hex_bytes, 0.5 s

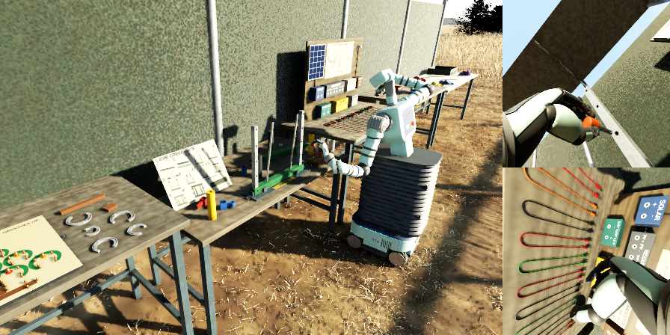R 1087 533 2635, 48 69 53, -87 35 34, 15, tips 14 20 90, 14 59 92, 6 36 62. L 380 669 1818, -72 2 69, 1 100 -2, 13, tips 13 -27 104, 21 -51 105, 5 -53 105. Base. Camera 883, -1 41 91, 100 2 0

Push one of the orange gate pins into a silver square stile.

800800800800800800D178008008008008008008008008008067F091E801869801FFF800800800800800800800800800800800800
